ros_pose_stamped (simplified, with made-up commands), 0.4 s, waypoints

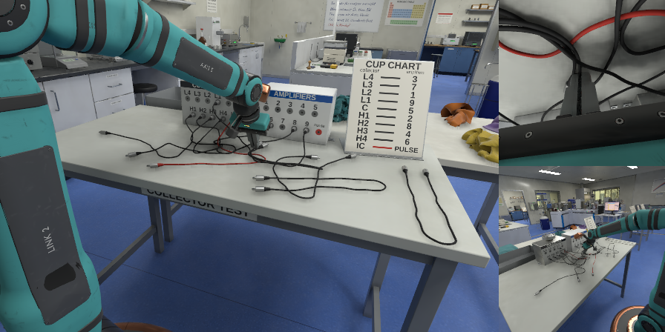R 678 -142 20, 49 -4 -87, 7 100 0, 2. Camera -182 -386 364, 86 26 -43, 30 -95 3
pose: {position: {x: 0.6780, y: -0.1423, z: 0.0201}, orientation: {x: 0.032, y: 0.966, z: -0.010, w: 0.256}}
gripper: {position: 0.0024}

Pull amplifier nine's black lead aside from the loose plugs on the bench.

pose: {position: {x: 0.6727, y: -0.1417, z: 0.0216}, orientation: {x: 0.033, y: 0.965, z: -0.007, w: 0.258}}
gripper: {position: 0.0000}
